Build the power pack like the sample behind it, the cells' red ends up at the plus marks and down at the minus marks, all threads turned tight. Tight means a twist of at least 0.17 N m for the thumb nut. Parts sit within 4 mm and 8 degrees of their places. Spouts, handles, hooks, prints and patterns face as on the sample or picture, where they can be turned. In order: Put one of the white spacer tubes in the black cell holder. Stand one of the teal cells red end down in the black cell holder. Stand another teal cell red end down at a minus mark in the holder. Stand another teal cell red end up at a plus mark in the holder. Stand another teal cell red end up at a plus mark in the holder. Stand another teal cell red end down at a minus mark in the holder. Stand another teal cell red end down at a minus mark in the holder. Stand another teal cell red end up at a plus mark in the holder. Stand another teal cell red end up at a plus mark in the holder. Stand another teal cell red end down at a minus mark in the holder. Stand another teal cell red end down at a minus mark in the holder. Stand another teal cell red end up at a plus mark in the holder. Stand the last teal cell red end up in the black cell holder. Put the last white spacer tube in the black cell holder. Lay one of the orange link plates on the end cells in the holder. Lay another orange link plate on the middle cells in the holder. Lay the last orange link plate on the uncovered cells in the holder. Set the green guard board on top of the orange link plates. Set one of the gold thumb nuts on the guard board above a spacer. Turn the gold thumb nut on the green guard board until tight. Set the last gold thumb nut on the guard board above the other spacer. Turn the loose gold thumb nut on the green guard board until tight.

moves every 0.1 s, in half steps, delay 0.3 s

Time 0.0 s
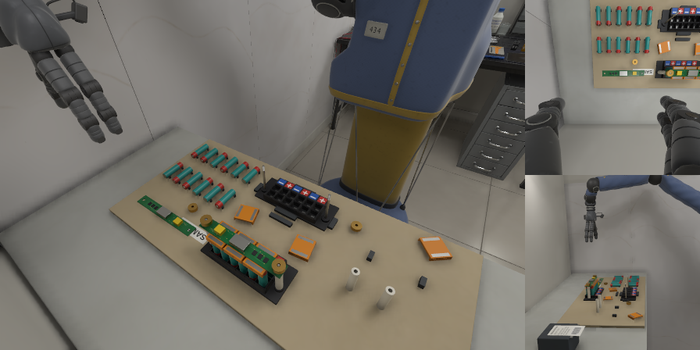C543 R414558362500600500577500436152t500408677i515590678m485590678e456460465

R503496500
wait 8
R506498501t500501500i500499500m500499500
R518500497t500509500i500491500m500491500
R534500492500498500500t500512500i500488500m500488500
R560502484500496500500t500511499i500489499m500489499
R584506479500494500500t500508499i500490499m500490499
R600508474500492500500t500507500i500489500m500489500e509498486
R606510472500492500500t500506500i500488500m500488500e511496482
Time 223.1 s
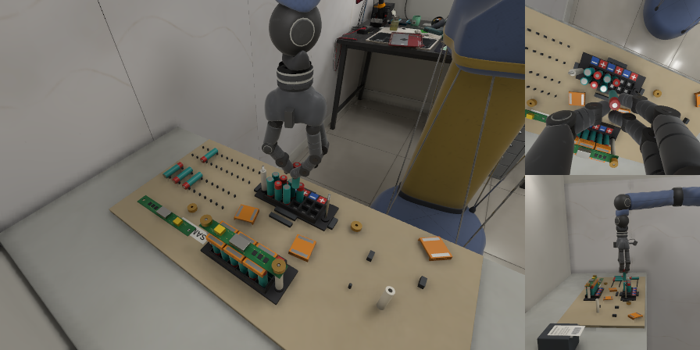C543 R511594360503600498595496470002t500486676i515518678m485504675e503497469

R503540500e505492479
R504520502e503494488
R504508502
hold
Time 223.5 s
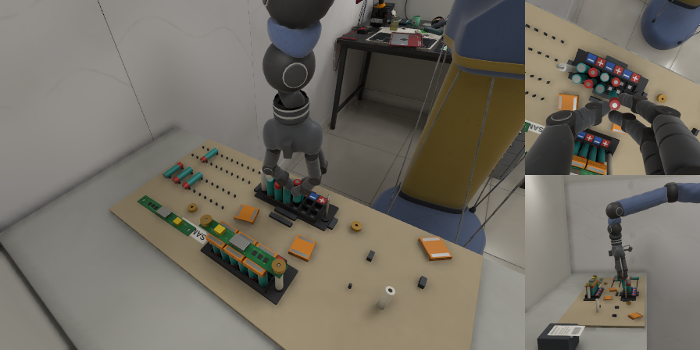C543 R512605357507600507596495472002t500486676i515518678m485504675e505491456

hold
hold
hold
hold
hold
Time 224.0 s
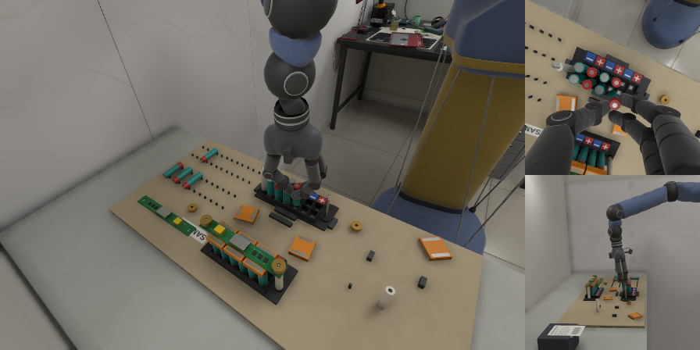C543 R512607357507600506596495472002t500486676i515518678m485504675e506489455

hold
R501498504
R498498511e499494506
R498500511e501488502
R501502504e502490496
R504506502e501498494
R504508502e501502492
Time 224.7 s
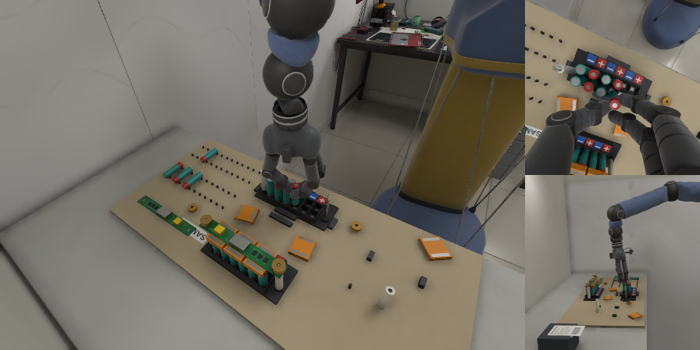C543 R511608359507600506596495472002t500486676i515518678m485504675e505489456

R502510503
R501508502
R503506500
R504506502
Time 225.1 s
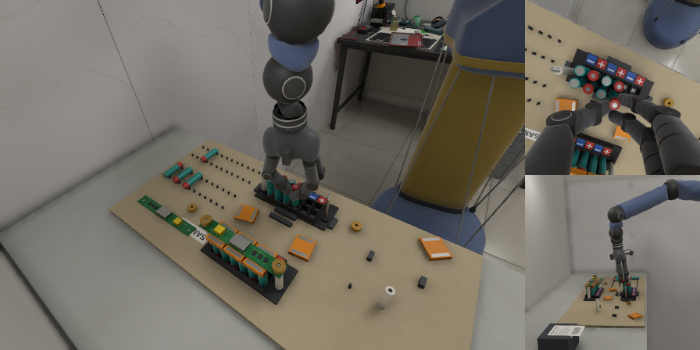C543 R511610359507600506596496472002t500486676i515518678m485504675e506487455

R504506502
R503502500
hold
hold
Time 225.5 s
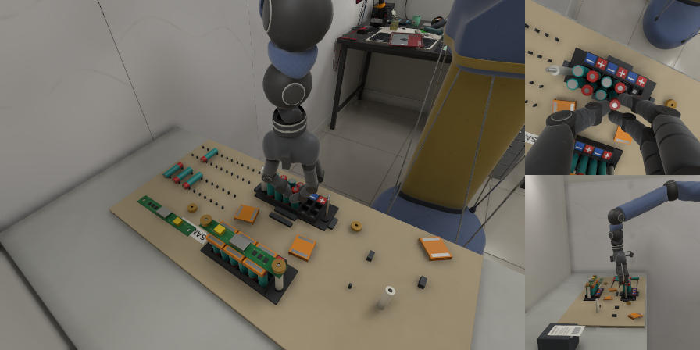C543 R511612359507600506596495472002t500486676i515518678m485504675e506488455

hold
hold
Rt500503499i500494498
Rt500499500i500499500
Rt500498500i500502500m500502500
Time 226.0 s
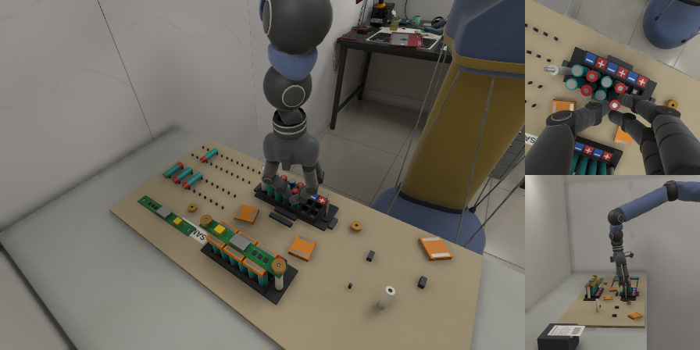C543 R511613359507600506596495472002t500486676i515518678m485504675e506488455

Rt500497500i500503500m500503500
Rt500497500i500503500m500504501
Rt500498500m500503500
Ri500501500
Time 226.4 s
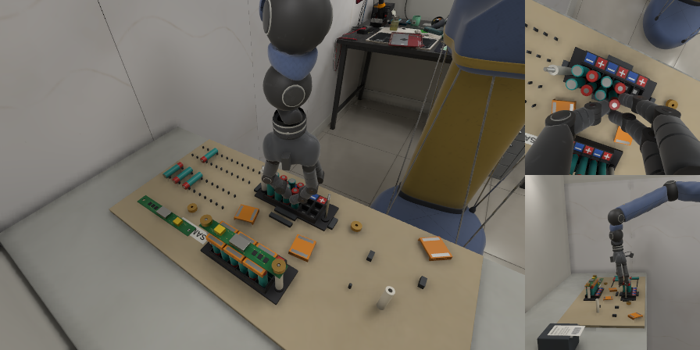C543 R511613359507600506596495472005t500484676i515519678m485504675e506488455

R501498502i500498500
R501494502i500496500
R503488500
R504478499
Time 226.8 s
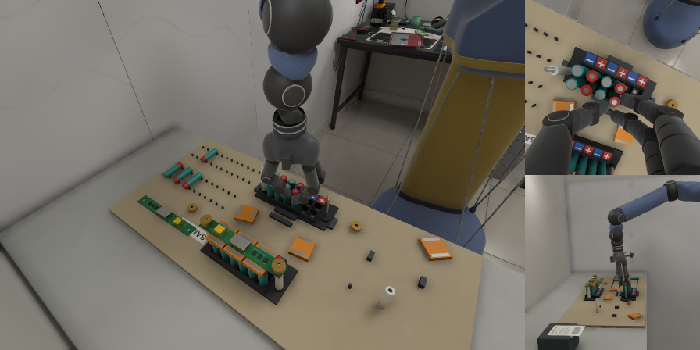C543 R511613359507600506596495472011t500482676i515522678m485508675e506488455

R504470499
R502470499m500505501
R502476499t500499500i500501500m500508502
R503484500t500498500m500509502
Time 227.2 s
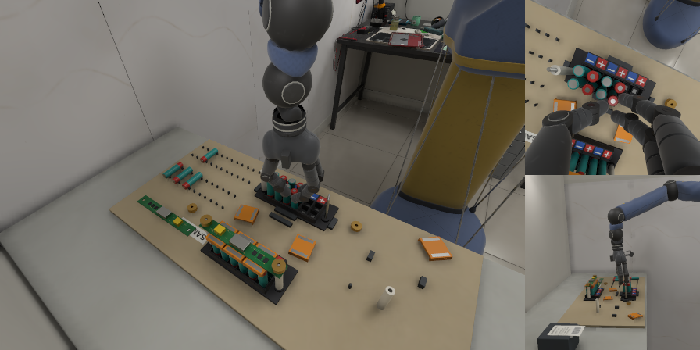C543 R511611359507600506596495472009t500482676i515518678m485508675e506488455

hold
Rm500504501
hold
Rt500500501
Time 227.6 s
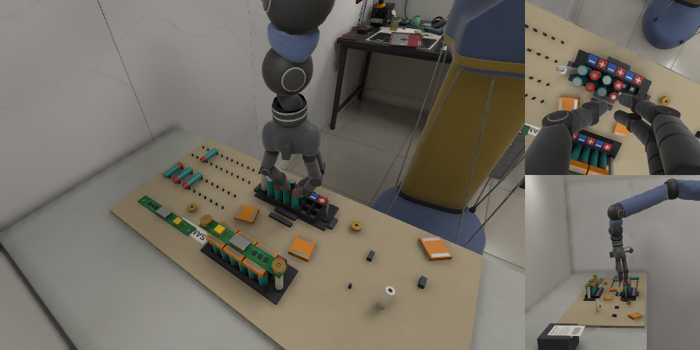C543 R511606359507600506596495472013t500481676i515519678m485515677e506486456

hold
R503496500
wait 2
R503486500t500492500i500508500m500509501
R501474502500498500500t500483500i500516500m500517501
R496462505500496500500t500477500i500522500m500522500
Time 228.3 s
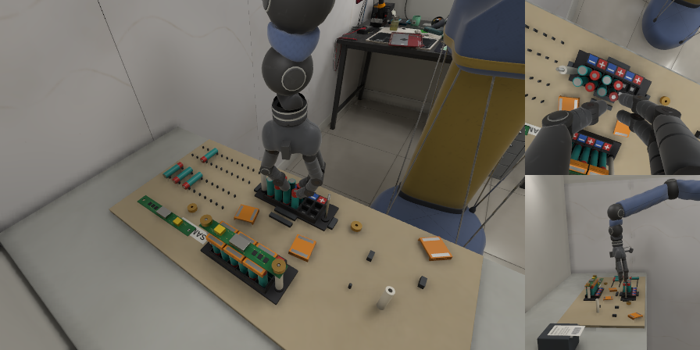C543 R511606359507600506596495472016t500480677i515519678m485518678e506486456

R487458509500492500500t500478500i500522500m500522500e501480509
R467466516498484501500
R449480525497476500500
R435496533497470500500
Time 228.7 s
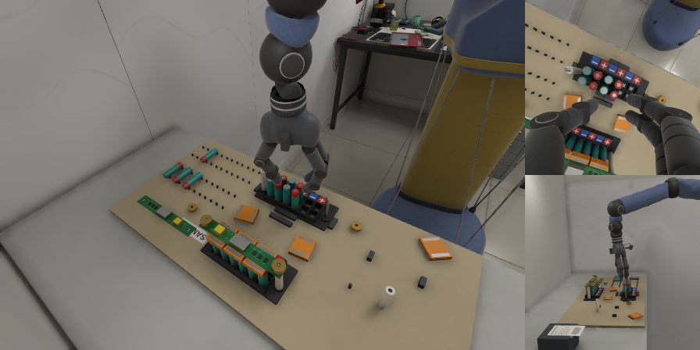C543 R509600360507600506597495475060t500457677i515540678m485540678e506482458

R426506534496468501500
R424512535496466501500e496502522
R423512536497464502500
R425514537497464502500
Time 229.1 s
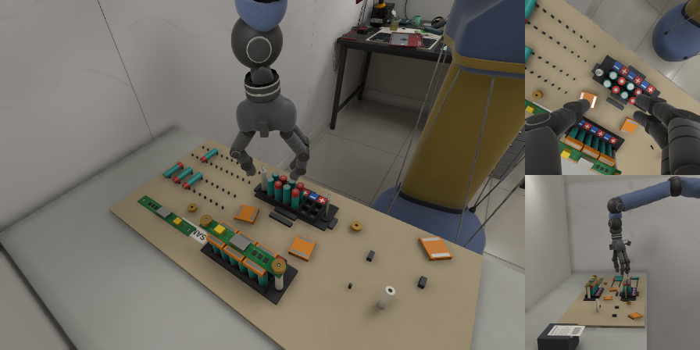C543 R498598365506600505600494493074t500451677i515547678m485547678e505482463

R425520537497464502500
R424526535497464502500
R423530536497464502500
R424534538497464502500e498514504
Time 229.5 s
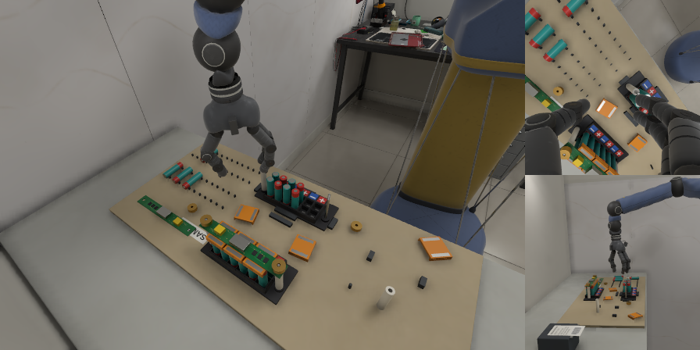C543 R478603374505600504597495524074t500451677i515547678m485547678e504483469

R425532537497466502500e499512498
R424530535497466502500e496530495
R427532536497466502500e495540494
R436532531497470502500
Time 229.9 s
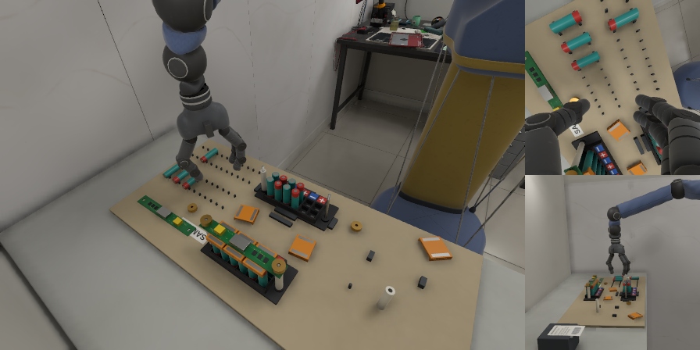C543 R463610381504600503589495546074t500451677i515547678m485547678e504485471

R452528523498476504500e498530494
R472520516498484504500e498532497
R489512508e498528494
R498502504
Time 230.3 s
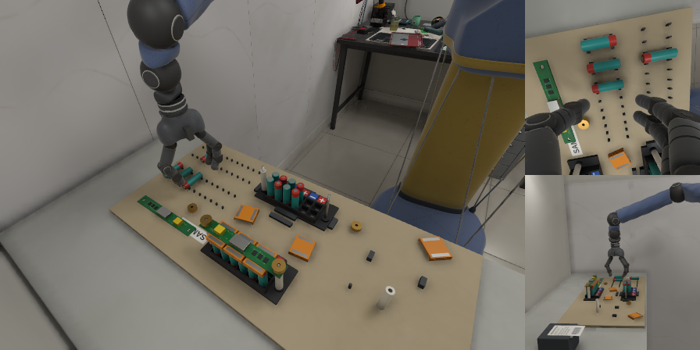C543 R448618388503600502575496566074t500451677i515547678m485547678e503491471

hold
hold
hold
R501496502500498500500
